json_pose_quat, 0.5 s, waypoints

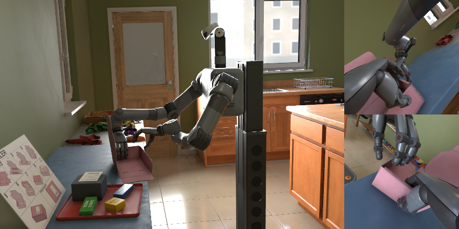R 596 -89 828, -2 12 -99, -20 97 12, 14, tips 16 43 121, 26 73 124, 6 74 124, -15 74 121. L 496 -82 892, 54 -17 -83, -79 25 -56, 52, tips 17 -12 123, 27 -81 125, 6 -81 125, -16 -81 121. Base. Camera 485 1763 1351, -9 -98 -16, -99 10 -4
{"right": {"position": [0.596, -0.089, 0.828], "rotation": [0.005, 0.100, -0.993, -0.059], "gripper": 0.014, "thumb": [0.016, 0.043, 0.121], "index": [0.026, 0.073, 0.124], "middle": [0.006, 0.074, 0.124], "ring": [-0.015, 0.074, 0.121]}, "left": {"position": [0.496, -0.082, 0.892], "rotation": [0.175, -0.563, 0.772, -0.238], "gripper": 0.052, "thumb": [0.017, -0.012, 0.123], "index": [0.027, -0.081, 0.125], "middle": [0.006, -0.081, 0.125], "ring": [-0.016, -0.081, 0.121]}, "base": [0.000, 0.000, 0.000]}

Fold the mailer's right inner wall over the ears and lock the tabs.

{"right": {"rotation": [0.005, 0.100, -0.993, -0.058], "gripper": 0.000, "thumb": [0.022, 0.071, 0.107], "index": [0.025, 0.053, 0.119], "middle": [0.006, 0.064, 0.121], "ring": [-0.015, 0.067, 0.120]}, "left": {"thumb": [0.016, -0.012, 0.123], "index": [0.026, -0.081, 0.125]}}
